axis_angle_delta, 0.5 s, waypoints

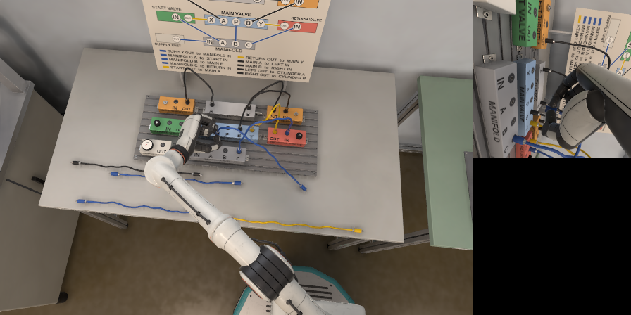R 698 415 118, 32 -78 -55, 93 37 1, 0, tips 26 53 154, 27 80 156, 9 64 89, -14 61 79, -31 60 72. Base. Camera 236 308 1230, 32 3 -95, 10 -100 0

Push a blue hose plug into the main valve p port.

position: 5.6 -2.1 -2.6; rotation: -0.96 -0.26 0.06 9.1; gripper: 0.0; thumb: 0.2 2.2 -1.3; index: 0.3 -2.0 -1.2; middle: 0.0 0.0 0.0; ring: 0.0 0.0 0.0; little: 0.0 0.0 0.1
base: 0.0 0.0 0.0
